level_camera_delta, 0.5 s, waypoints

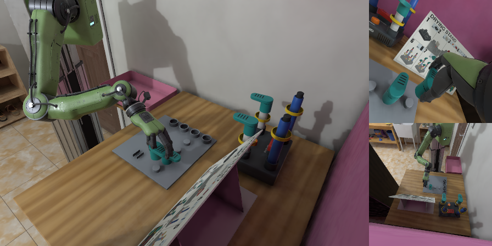R -81 540 550, 15 95 -27, 70 -29 -65, 78, tips 15 -1 125, 24 92 126, 6 94 125, -10 43 56. Base. Camera 662, 0 61 79, 100 0 0

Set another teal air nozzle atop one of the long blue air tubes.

R506486494500505502485t500520501i499492500m500489499r500500500 B500500500
